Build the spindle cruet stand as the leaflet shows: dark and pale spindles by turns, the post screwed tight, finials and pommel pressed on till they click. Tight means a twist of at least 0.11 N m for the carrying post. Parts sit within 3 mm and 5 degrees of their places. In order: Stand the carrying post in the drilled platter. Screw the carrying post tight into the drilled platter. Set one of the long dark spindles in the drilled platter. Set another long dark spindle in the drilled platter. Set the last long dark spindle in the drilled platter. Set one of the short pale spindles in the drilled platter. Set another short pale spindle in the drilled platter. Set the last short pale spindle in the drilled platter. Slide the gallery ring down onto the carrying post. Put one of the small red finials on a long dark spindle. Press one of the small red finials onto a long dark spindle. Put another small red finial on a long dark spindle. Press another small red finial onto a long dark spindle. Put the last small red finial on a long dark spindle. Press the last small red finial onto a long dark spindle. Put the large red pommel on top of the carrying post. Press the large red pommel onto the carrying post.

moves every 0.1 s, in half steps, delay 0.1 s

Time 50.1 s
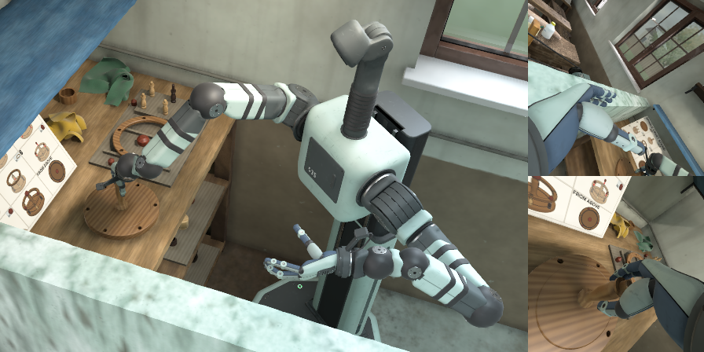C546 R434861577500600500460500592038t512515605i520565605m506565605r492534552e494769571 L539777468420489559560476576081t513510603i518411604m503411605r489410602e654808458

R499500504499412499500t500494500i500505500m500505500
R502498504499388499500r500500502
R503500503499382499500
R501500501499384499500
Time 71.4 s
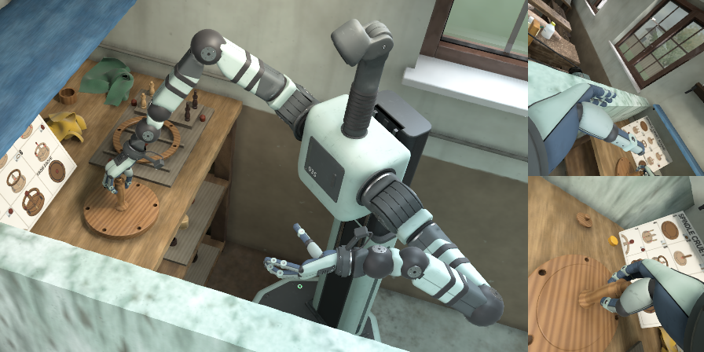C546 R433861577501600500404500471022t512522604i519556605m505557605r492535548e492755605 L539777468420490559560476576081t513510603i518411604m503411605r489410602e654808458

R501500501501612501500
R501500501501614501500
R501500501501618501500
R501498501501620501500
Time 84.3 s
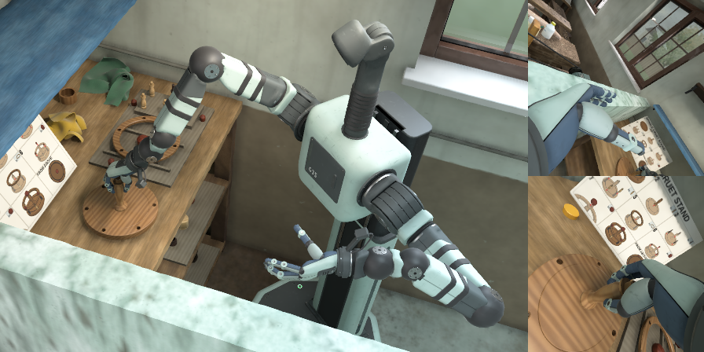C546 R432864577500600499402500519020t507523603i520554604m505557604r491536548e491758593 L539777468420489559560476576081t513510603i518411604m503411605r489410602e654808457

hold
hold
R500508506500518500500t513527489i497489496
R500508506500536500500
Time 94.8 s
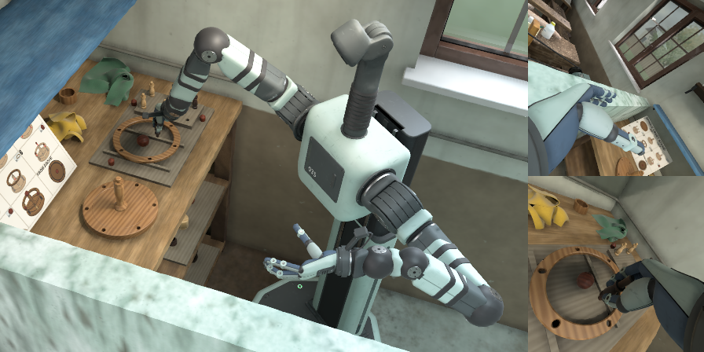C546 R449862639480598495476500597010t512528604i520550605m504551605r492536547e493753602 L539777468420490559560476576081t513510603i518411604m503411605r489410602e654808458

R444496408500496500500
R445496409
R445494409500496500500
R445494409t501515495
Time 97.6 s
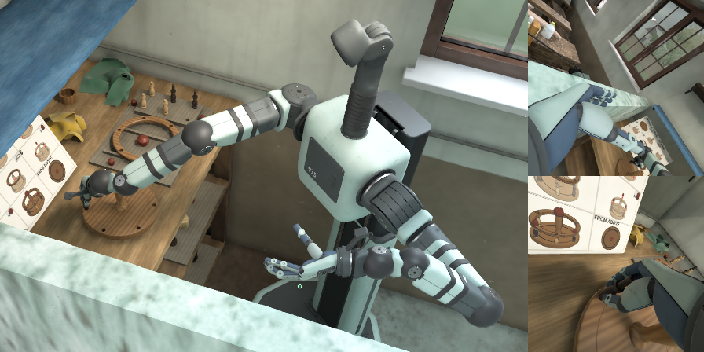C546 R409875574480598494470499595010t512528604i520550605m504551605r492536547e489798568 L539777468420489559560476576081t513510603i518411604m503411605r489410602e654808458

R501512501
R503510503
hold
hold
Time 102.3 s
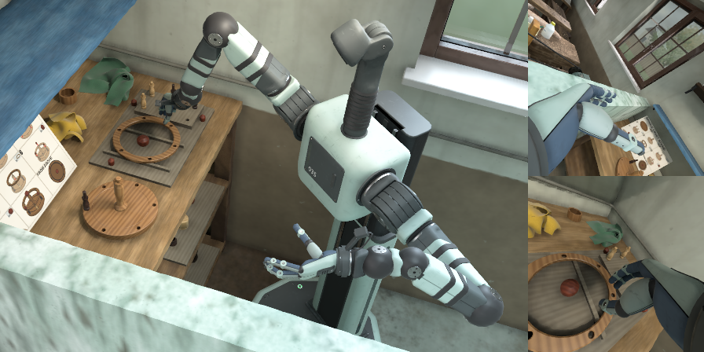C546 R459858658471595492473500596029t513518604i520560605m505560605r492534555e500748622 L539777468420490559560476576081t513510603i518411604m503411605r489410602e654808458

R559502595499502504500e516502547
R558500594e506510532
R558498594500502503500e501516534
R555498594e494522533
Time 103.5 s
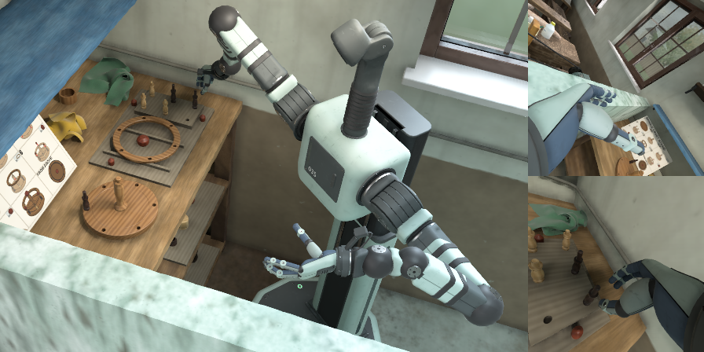C546 R483861698469595491474500597029t513518604i520560605m505560605r492534555e501759642 L539777469420490559560476576081t513510603i518411604m503411605r489410602e654808457

hold
R501500499
R501502499
R497516497
R491530495
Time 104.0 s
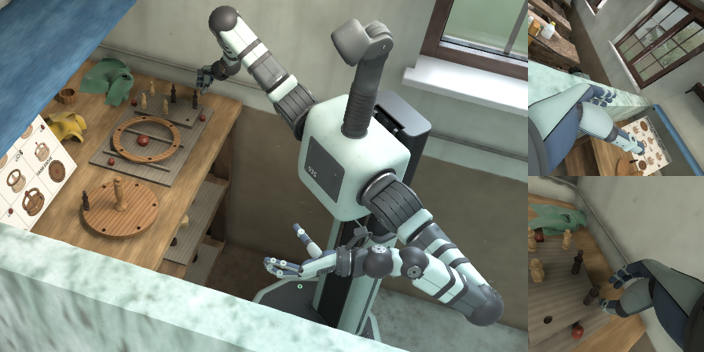C546 R483863698469595491474500597029t513518604i520560605m505560605r492534555e501760643 L539777468420490559560476576081t513510603i518411604m503411605r489410602e654808457

R488540495
R488540495
R490536496
R491532495
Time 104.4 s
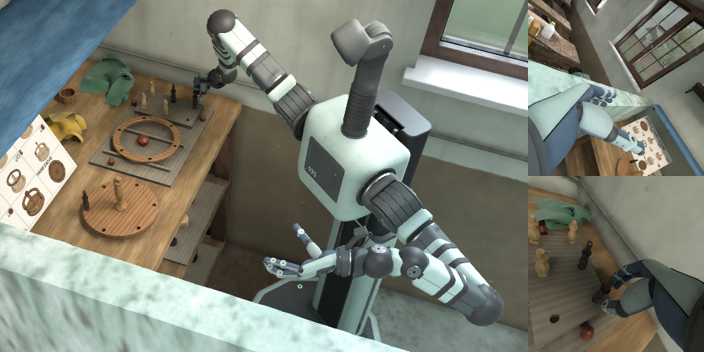C546 R480871696469595491474500597029t513518604i520560605m505560605r492534555e500765646 L539777469420490559560476576081t513510603i518411604m503411605r489410602e654808457

R493524496
R496516496
R499508499
hold
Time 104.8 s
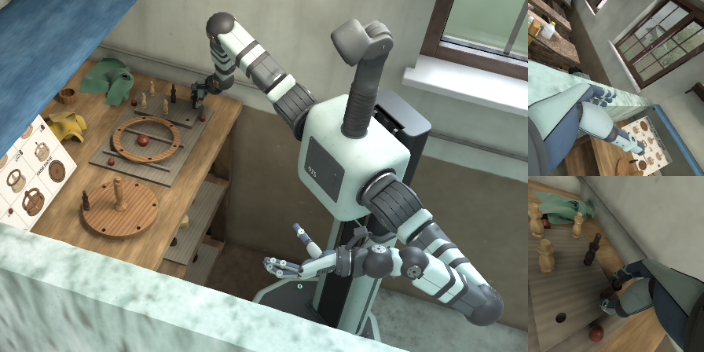C546 R478875696468594491474500597029t513518604i520560605m505560605r492534555e499767648 L539777469420490559560476576081t513510603i518411604m503411605r489410602e654808457

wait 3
Rt500502500i500498500m500499500
Rt500505500i500495500m500496500
hold
Rt500504500i500495500m500496500
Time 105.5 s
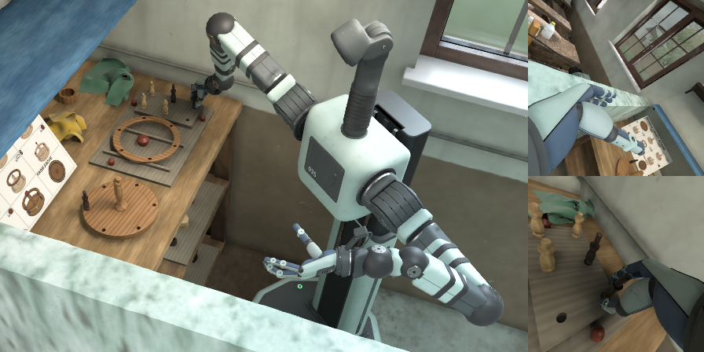C546 R478875696468595491474500597022t513522604i520556605m505557605r492534555e499768648 L539777469420490559560476576081t513510603i518411604m503411605r489410602e654808457

Rt500504500i500495500m500496500
Rt500504500i500495500m500496500
Rt500504500i500495500m500496500
Rt500504500i500494500m500496500
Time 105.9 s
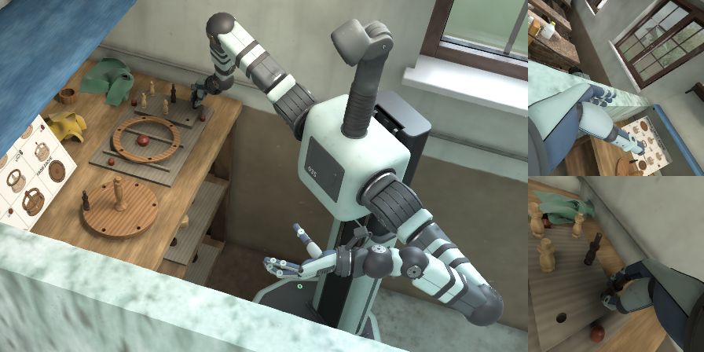C546 R478875696468595491474500597014t513526605i520551606m505553605r492534555e499768648 L539777469420490559560476576081t513510603i518411604m503411605r489410602e654808457

Rt500501500i500499500m500499500
Rt501508498i499497499m500498499
Rt501514495i499494497m500495497r500500498
Rt502517494i499492497m500493497
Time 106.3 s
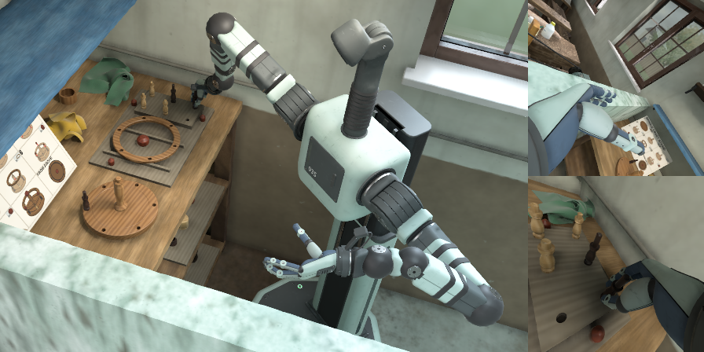C546 R478875696468595491474500597011t513527604i520550606m505552605r492534555e499768648 L539777468420490559560476576081t513510603i518411604m503411605r489410602e654808457

R503498500i499492497r500500498
R503490500t501516495i498491497m499491497r500500498
R501482501r500500498
R501476501r500500498
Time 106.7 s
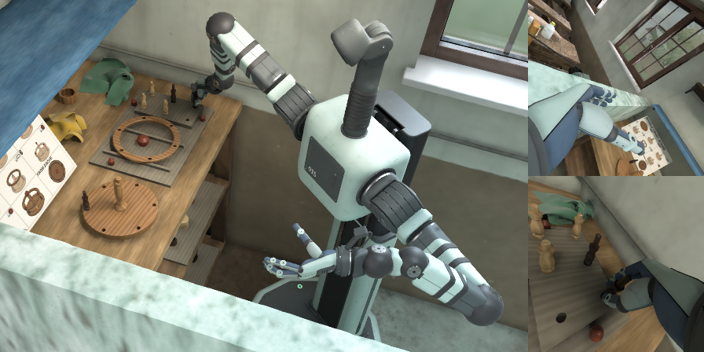C546 R478874696469595491474500597010t513528604i520549605m505552605r492534552e499766647 L539777469420490559560476576081t513510603i518411604m503411605r489410602e654808457

R503472500
R503468500r500500498
R501468499
R503478500
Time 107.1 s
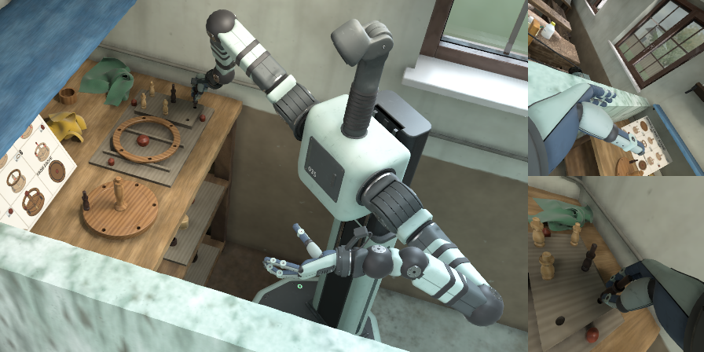C546 R478867696468595491474500597010t513528604i519549605m505552605r492534550e499762643 L539777469420490559560476576081t513510603i518411604m503411605r489410602e654808457

R503492500t501516494i499492497r500501498
R501498501
hold
R501498499
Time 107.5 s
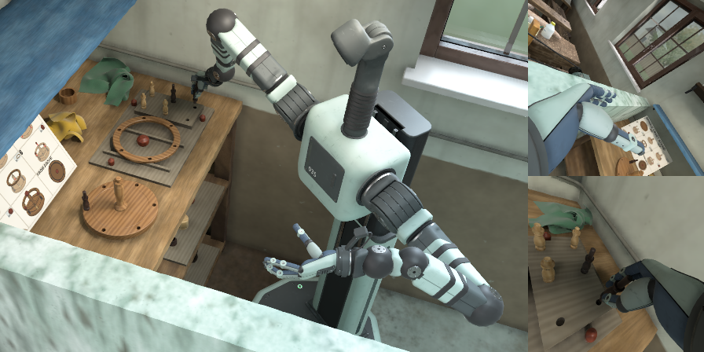C546 R478867696469595491474500597010t513528604i520549605m505552605r492535548e499761643 L539777469420490559560476576081t513510603i518411604m503411605r489410602e654808457

R498496482m500491496r500501499
R494494462
R489492444501494501500
R487492431503486500500
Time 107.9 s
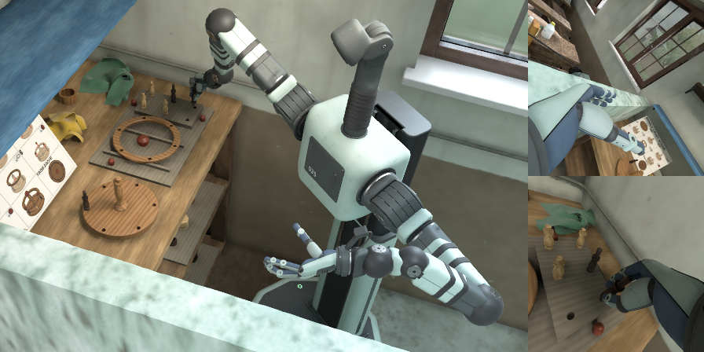C546 R477866688468594491473500596010t513528604i520549605m505552605r492536547e499759639 L539777469420490559560476576081t513510603i518411604m503411605r489410602e654808457

R484490417501480499500
R482490407501478499500
R479490399500478500500
R478492396500476500500
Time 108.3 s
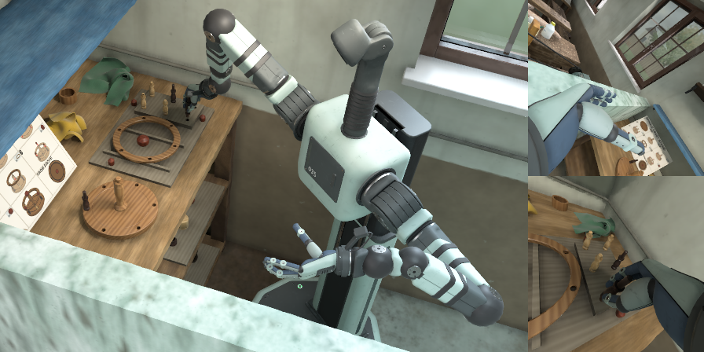C546 R473864669471595488458499591010t513528604i520549605m505552605r492536547e498754629 L539777469420490559560476576081t513510603i518411604m503411605r489410602e654808457

R478492396500476497500e498480452
R479494399500476497500e496484448
R479496399500476500500
R480500398500476500500
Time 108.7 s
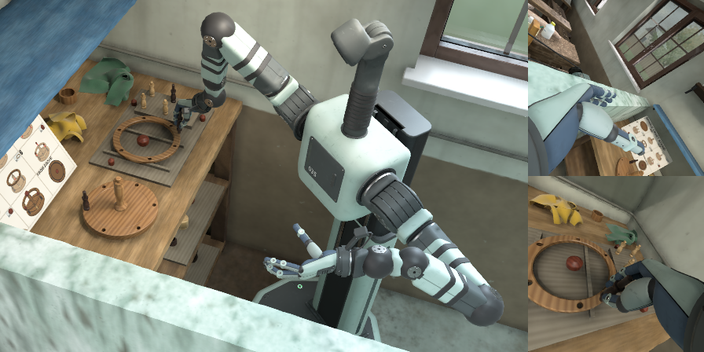C546 R468863646475595483443499582010t513528604i520549605m505552605r492536547e496751617 L539777468420490559560476576081t513510603i518411604m503411605r489410602e654808458

R477498398500476500500
R477498398501476499500
R479498399501476499500
R479500399500476500500
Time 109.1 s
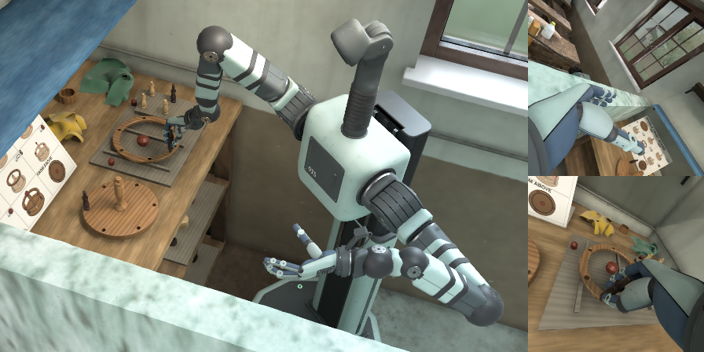C546 R463863624479596480429499570010t513528604i520549605m505552605r492536547e496750600 L539777468420490559560476576081t513510603i518411604m503411605r489410602e654808458

R477500398500476500500
R476500399501476499500
R477500398501476499500
R477502398500476500500
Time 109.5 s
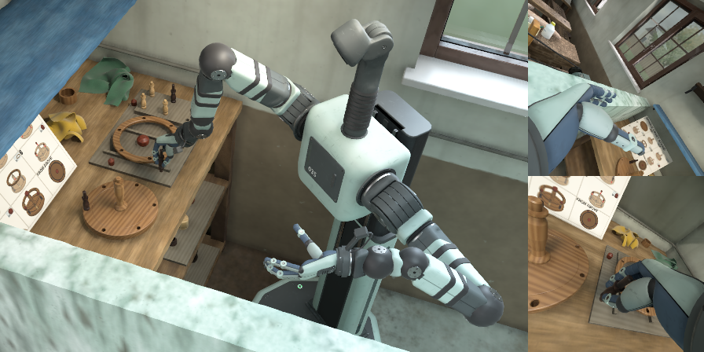C546 R458863601483596477418499557010t513528604i520549605m505552605r492536547e499751584 L539777468420490559560476576081t513510603i518411604m503411605r489410602e654808458

R477504398500476500500
R477506398500476497500
R477508403501478499500
R479508407500478500500
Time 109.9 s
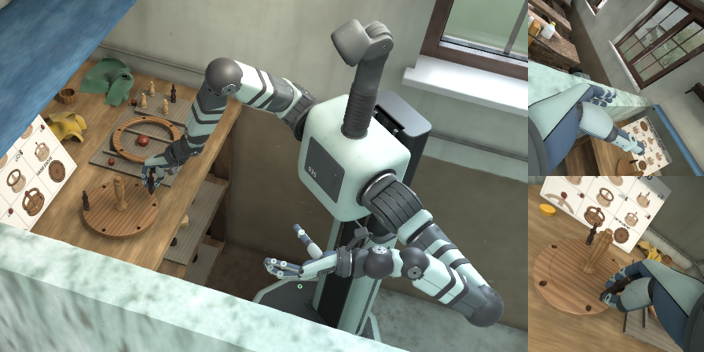C546 R453865579489596476409500541010t513528604i520549605m505552605r492536547e503753573 L539777468420490559560476576081t513510603i518411604m503411605r489410602e654808458

R482508422500486500500
R484506431
R488504448
R491502462
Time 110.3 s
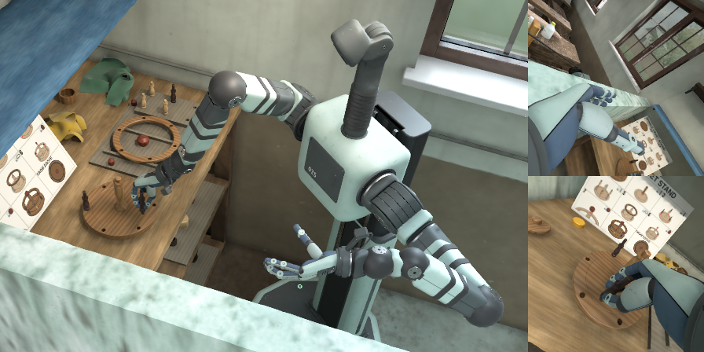C546 R450866564490596475407500536010t513528604i520549605m505552605r492536547e506756566 L539777468420489559560476576081t513510603i518411604m503411605r489410602e654808458

R495500482
R500500497
hold
hold
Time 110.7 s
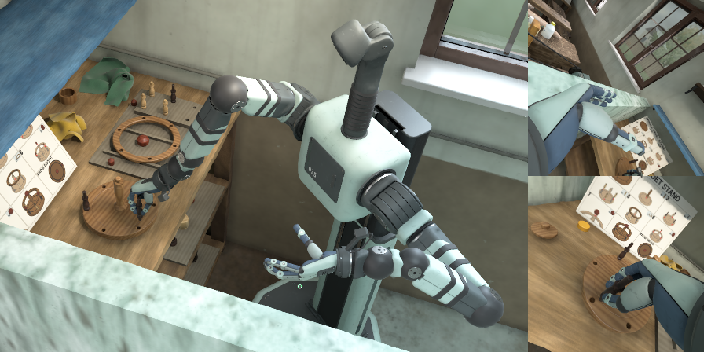C546 R450867561490596475407500536010t513528604i520549605m505552605r492536547e506757565 L539777468420489559560476576081t513510603i518411604m503411605r489410602e654808458

R495514490
R492526482
R494528486501500499500
R497522497
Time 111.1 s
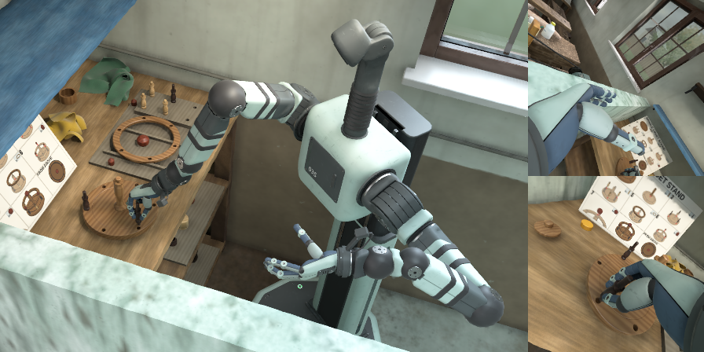C546 R448871558491597476407500536010t513528604i520549605m505552605r492536547e505761563 L539777468420489559560476576081t513510603i518411604m503411605r489410602e654808458

R499514504
R500510506
R502510504
R501512501
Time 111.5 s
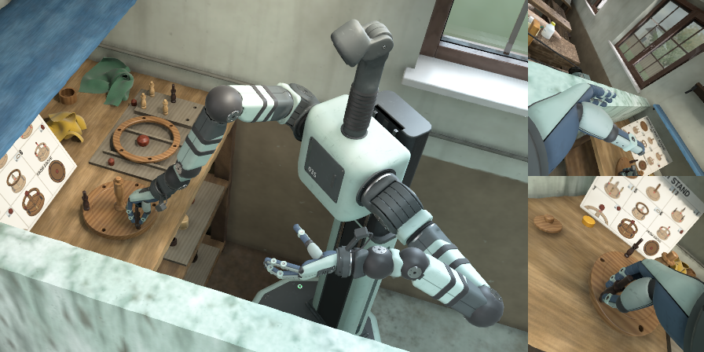C546 R448874558491597476407500536010t513528604i520549605m505552605r492536547e503764562 L539777468420490559560476576081t513510603i518411604m503411605r489410602e654808458

R501512501
R500512503t502516494m500490495
R500512503
R500510503
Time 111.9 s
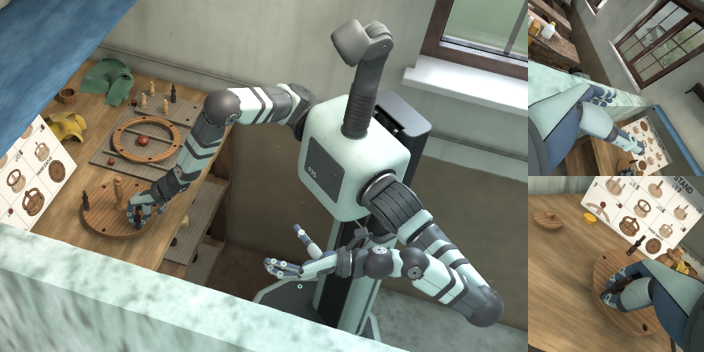C546 R448877558491597476407500536010t513528604i520548605m506551605r492536547e502766562 L539777468420489559560476576081t513510603i518411604m503411605r489410602e654808458

hold
R501506501
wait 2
Rt500508498i499497499m499496498
Rt499500500i500501500m500500501
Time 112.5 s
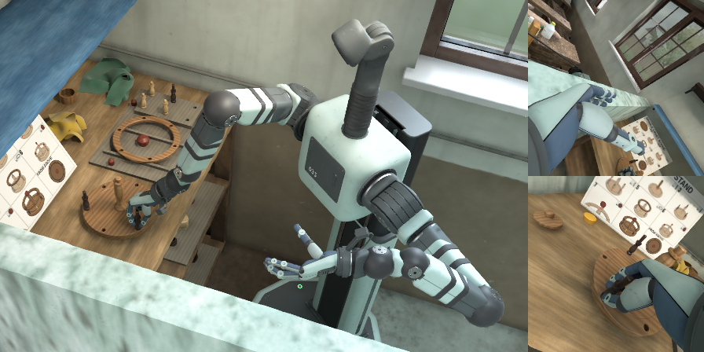C546 R448877558490597476407500536010t513527604i520548605m506551604r492536547e502766561 L539777468420489559560476576081t513510603i518411604m503411605r489410602e654808458

Rt500499500m500501500
Ri500501500
Rt500499500i500501500m500500499
Ri500501500m500501500
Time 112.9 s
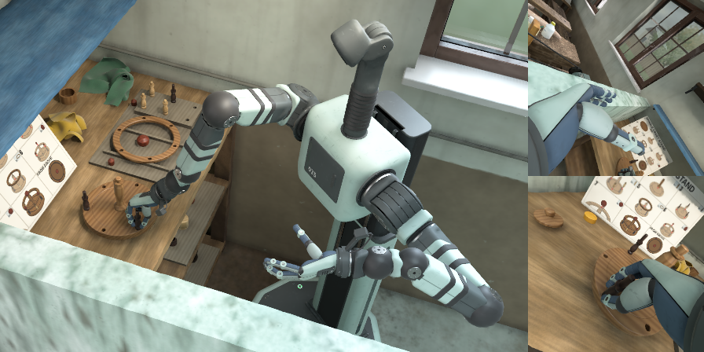C546 R448878558491597476407500536013t513526605i520550605m506553605r492536547e502767561 L539777468420490559560476576081t513510603i518411604m503411605r489410602e654808458

Rt500495500i500505500m500505500
Rt500493500i500509500m500509500r500499504
Rm500507500r500498505
Ri500505500m500503500r500498506
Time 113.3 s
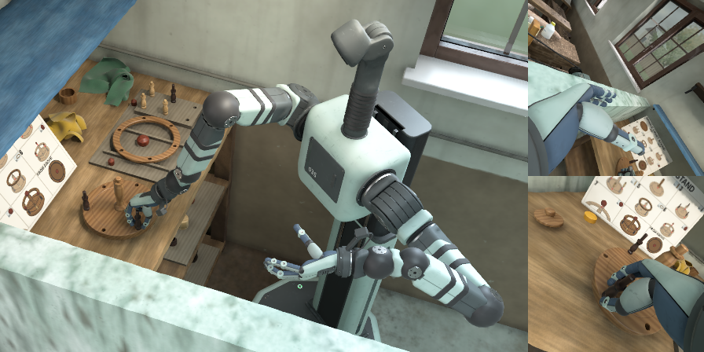C546 R448878558491597476407500536027t513520605i520558605m506561605r492535550e502767561 L539777468420489559560476576081t513510603i518411604m503411605r489410602e654808458

Rm500499501r500499504
Ri500501500r500500503
Rr500500502
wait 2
R500486506
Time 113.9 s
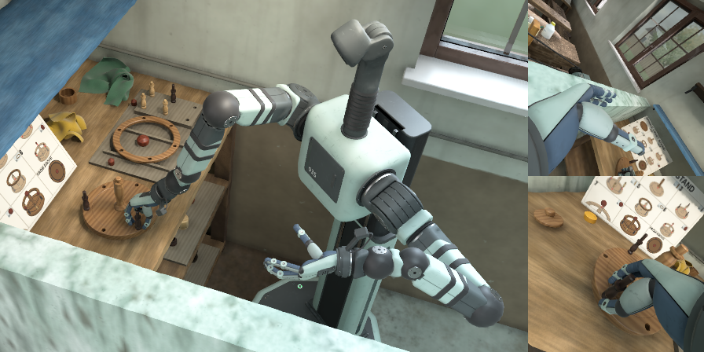C546 R448878558491597476407500536029t513518605i520560605m506560606r492534555e502767561 L539777468420489559560476576081t513510603i518411604m503411605r489410602e654808458

R502470507
R503456508e519466506
R503450508
R503442508
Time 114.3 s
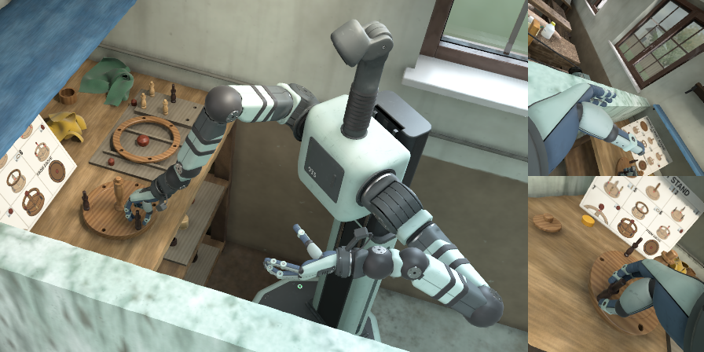C546 R449871559491597476407500536029t513518605i520560605m506560606r492534555e506760563 L539777468420489559560476576081t513510603i518411604m503411605r489410602e654808458

R505440513i500501500m500501500
R506448529
R507462555
R509478582499500499500
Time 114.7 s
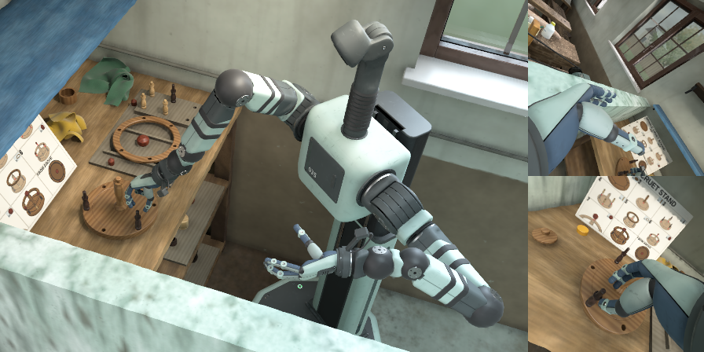C546 R449859563491597476407500536029t513518605i520561605m506561606r492534555e509750569 L539777468420489559560476576081t513510603i518411604m503411605r489410602e654808458

R510490601499502499500
R512496611499510501500
R513498613499518501500
R515496611499524501500
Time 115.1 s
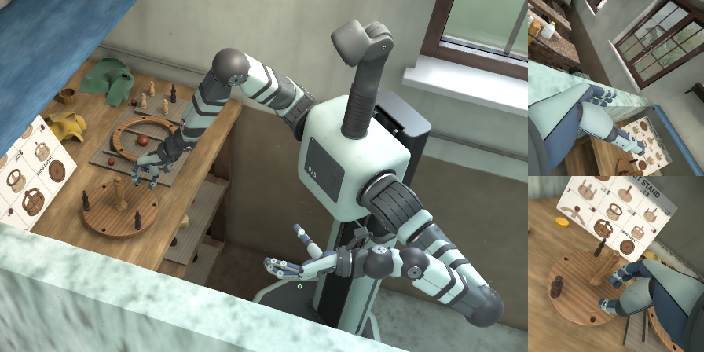C546 R452857585489596476409500540030t513518605i520561605m506561606r492534555e505746583 L539777468420490559560476576081t513510603i518411604m503411605r489410602e654808458

R515496611499528501500
R515496611499528501500
R515498611499528501500
R515498614499530501500
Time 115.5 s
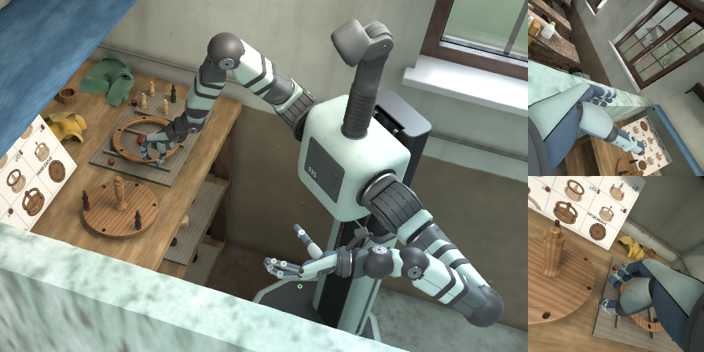C546 R454856608483596477418499558030t513518605i520561605m506561606r492534555e502745596 L539777468420489559560476576081t513510603i518411604m503411605r489410602e654808458

R513498613499530501500
R515496611499528501500
R515496611499528501500
R515496611499528501500
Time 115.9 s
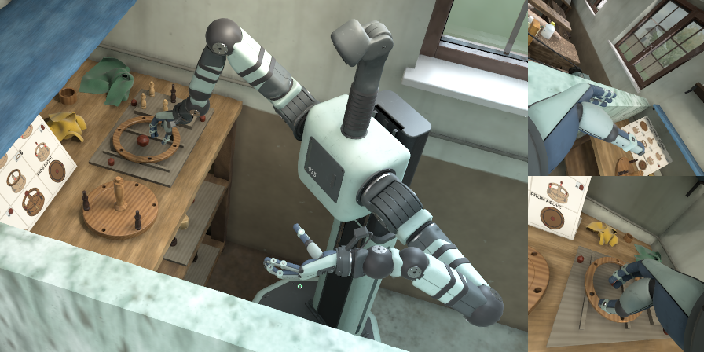C546 R457856632478595480433500574030t513518605i520561605m506561606r492534555e501744610 L539777468420490559560476576081t513510603i518411604m503411605r489410602e654808458

R515496611499528501500
R515496611499530501500
R513496613500530503500
R515496611500528503500
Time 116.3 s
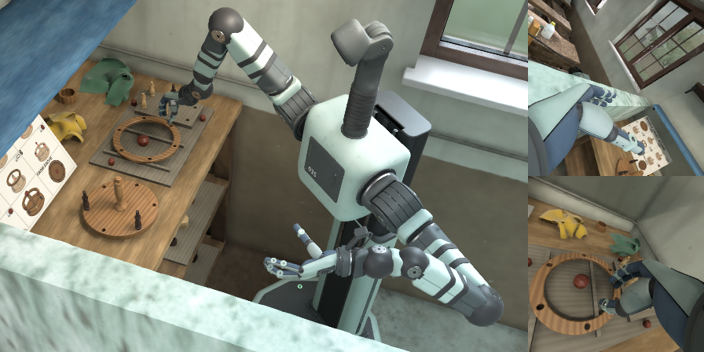C546 R459855656473595484450500587030t513518605i520561605m506561606r492534555e502746622 L539777468420490559560476576081t513510603i518411604m503411605r489410602e654808458

R515496611497528503500
R513496610497530503500
R513496610500528503500
R513496607501518501500e490530532
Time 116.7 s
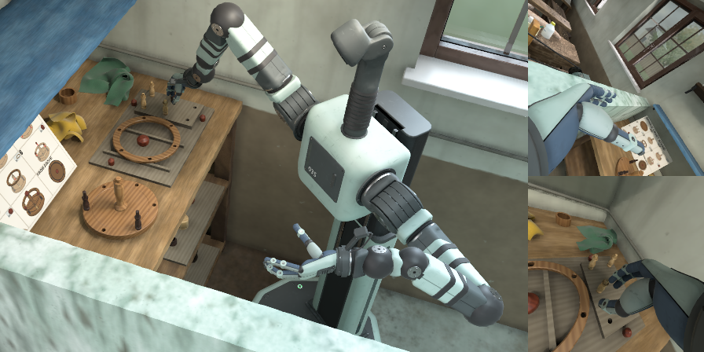C546 R462854680468594489469500595030t513518605i520561605m506561606r492534555e502750632 L539777469420490559560476576081t513510603i518411604m503411605r489410602e654808457

R513498604e484536532
R512508590500502500500e490538540
R510520569
R507530539
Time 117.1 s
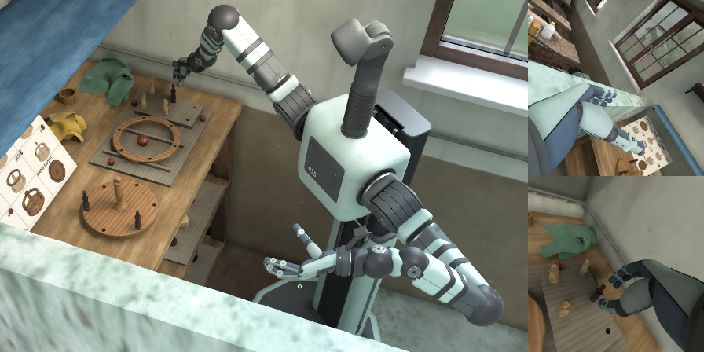C546 R464856700468594491475501597030t513518605i520561605m506561606r492534555e501757641 L539777468420490559560476576081t513510603i518411604m503411605r489410602e654808457

R503532514
R501522501
hold
hold
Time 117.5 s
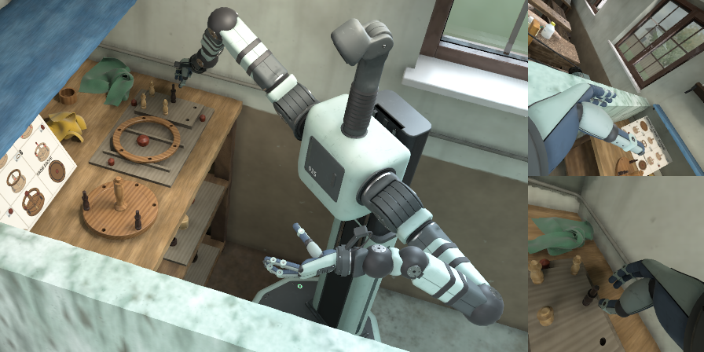C546 R464861704467594491475500597030t513518605i520561605m506561606r492534555e500761644 L539777469420490559560476576081t513510603i518411604m503411605r489410602e654808457

hold
R503498500
hold
R501498499
hold
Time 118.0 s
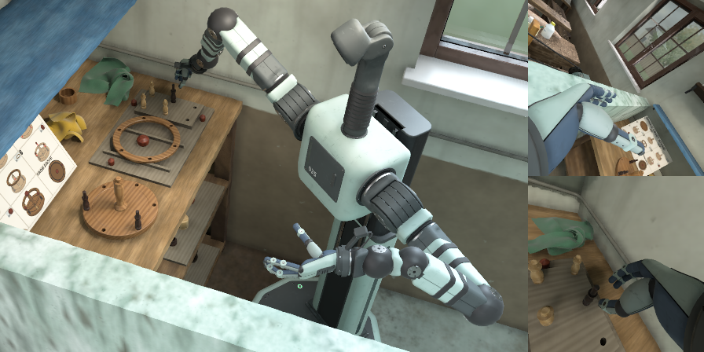C546 R464861704467594491475500597030t513518605i520561605m506561606r492534555e500761644 L539777469420490559560476576081t513510603i518411604m503411605r489410602e654808457

hold
hold
R497516497
R491532495
R488542495
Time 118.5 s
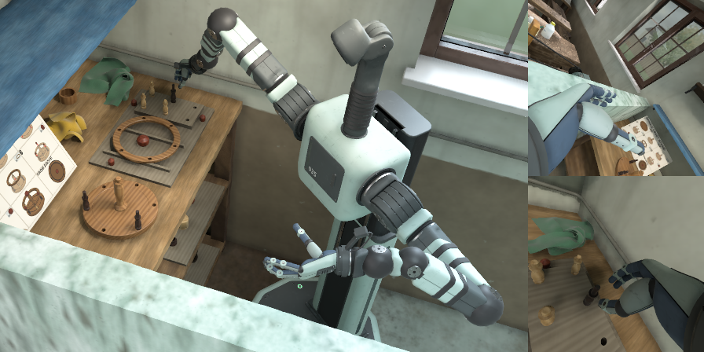C546 R464863703467594491475500597030t513518605i520561605m506561606r492534555e499763645 L539777468420490559560476576081t513510603i518411604m503411605r489410602e654808457

R487542496
R488538495
R490532496
R494524497
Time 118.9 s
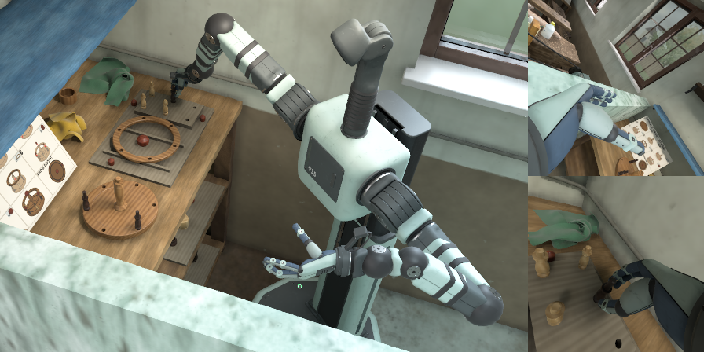C546 R460872702467594491475500597030t513518605i520561605m506561606r492534555e498769648 L539777469420490559560476576081t513510603i518411604m503411605r489410602e654808457

R497518497
R499510499
hold
hold
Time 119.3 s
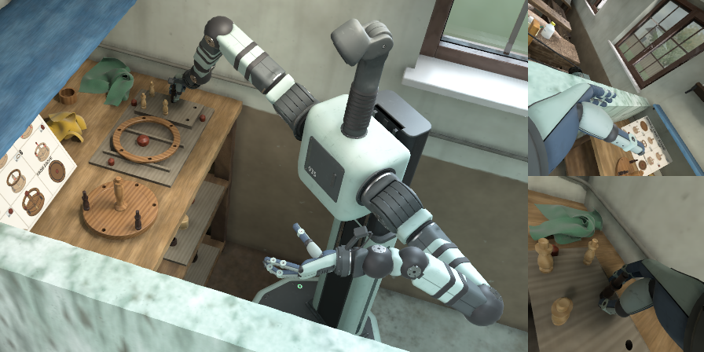C546 R459876702467594491475500597030t513518605i520561605m506561606r492534555e498772649 L539777469420490559560476576081t513510603i518411604m503411605r489410602e654808457

hold
Rt500504500i500497500m500496500
Rt500505500i500495500m500494500
Rt499505500m500494500
Rt499504500i500495500m500494500
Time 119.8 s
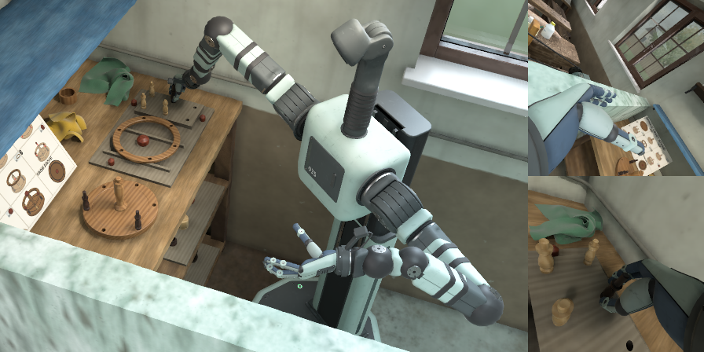C546 R459876702467594491475500597021t513523605i520557605m506556606r492534555e498771649 L539777469420490559560476576081t513510603i518411604m503411605r489410602e654808457

Rt500504500i500495500m500494500
R503498500t500504500i500495500m500494499
Ri500495500m500498499
Rt500499500i500495500
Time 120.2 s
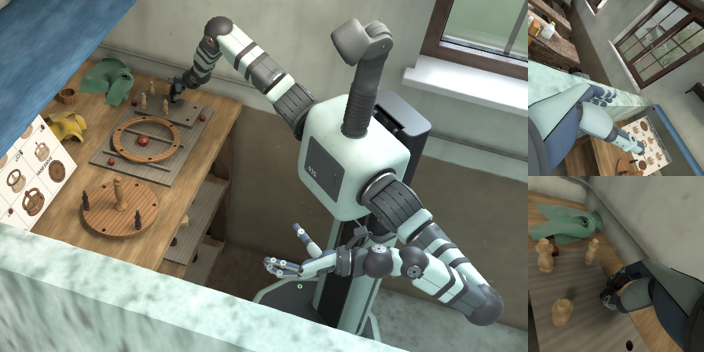C546 R459876702467594491475500597013t513525605i520551605m506551606r492534555e498771649 L539777469420490559560476576081t513510603i518411604m503411605r489410602e654808457

Rt500504499i499499500m499497499
Rt501512497i499497499m499494498r500500499
Rt501515496i499496498m500493498r500500497
Ri499495498
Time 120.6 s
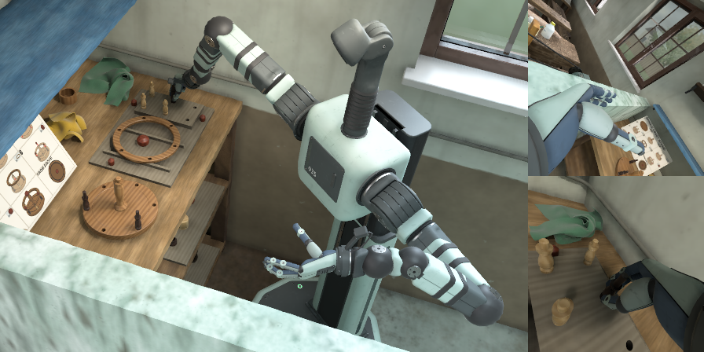C546 R459876702467594491475500597011t513527605i520551606m505550606r492534554e498771649 L539777469420490559560476576081t513510603i518411604m503411605r489410602e654808457

R503494500i499494498m500492497
R501486499r500500498
R501478499t501513496r500500498
R503472500
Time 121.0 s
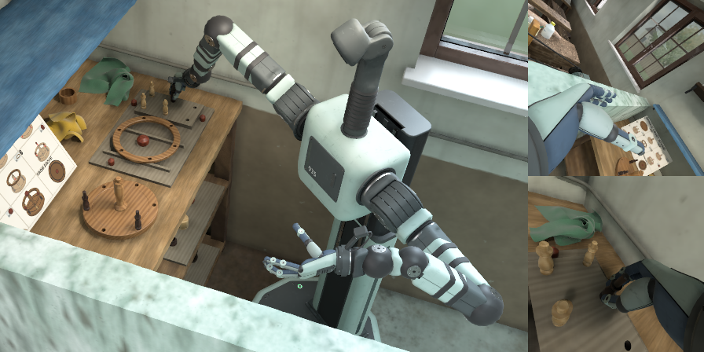C546 R459873702467594491475500597011t513527605i520550605m506550606r492534551e498770648 L539777469420490559560476576081t513510603i518411604m503411605r489410602e654808457

R503468500t501514495r500500498
R501466499i499493497r500500498
R503474500t501514495m499491496r500501498
R503486500r500501498
